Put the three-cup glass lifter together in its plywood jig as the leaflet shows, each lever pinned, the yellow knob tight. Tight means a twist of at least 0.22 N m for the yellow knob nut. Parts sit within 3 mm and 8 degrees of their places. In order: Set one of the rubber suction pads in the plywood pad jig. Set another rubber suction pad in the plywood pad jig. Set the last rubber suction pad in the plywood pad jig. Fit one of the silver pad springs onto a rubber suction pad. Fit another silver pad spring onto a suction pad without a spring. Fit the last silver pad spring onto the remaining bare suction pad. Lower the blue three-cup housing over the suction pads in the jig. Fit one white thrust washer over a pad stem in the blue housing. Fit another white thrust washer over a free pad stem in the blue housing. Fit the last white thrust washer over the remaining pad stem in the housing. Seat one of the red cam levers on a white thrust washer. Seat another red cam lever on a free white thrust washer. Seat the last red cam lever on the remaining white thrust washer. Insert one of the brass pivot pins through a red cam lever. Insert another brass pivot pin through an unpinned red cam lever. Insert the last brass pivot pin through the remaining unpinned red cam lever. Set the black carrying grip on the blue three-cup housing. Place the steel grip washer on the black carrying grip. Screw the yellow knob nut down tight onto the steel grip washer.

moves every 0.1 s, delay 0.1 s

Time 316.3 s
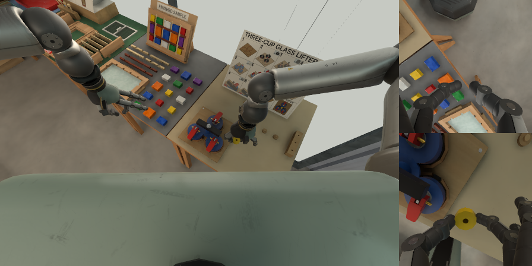C564 R538651313500600500600500504027t500477644i523580644m500522646r477578645e604548312 L418622332500600500405500470010t500515645i523398629m500487646r477398629e366528286

R457482524500474500500e454481521
R458482524500475500500e453474518
R463485521500477500500e460479513
R474495515500484500500
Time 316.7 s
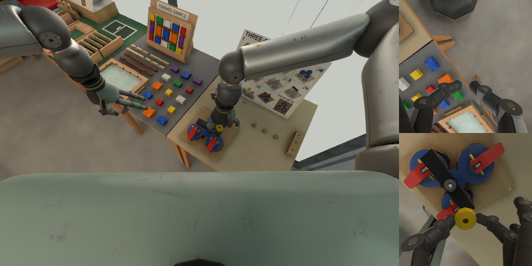C564 R516642326500600500588500547027t500477644i523580645m500522646r477578645e584539322 L418622332500600500405500470010t500515645i523398629m500487646r477398629e366528286

R485506509500491500500
R495506503500496501500
hold
hold
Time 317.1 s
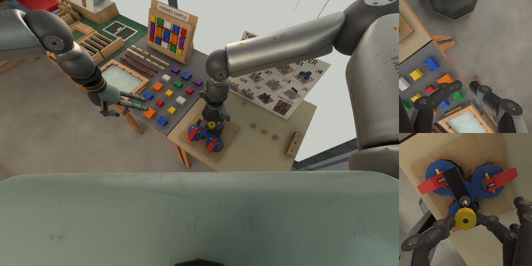C564 R511645329501600500582500558027t500477644i523580645m500522646r477578645e575539324 L419624332500600500405500470010t500515645i523398629m500487646r477398629e367528286

hold
R500500499
hold
R499501502
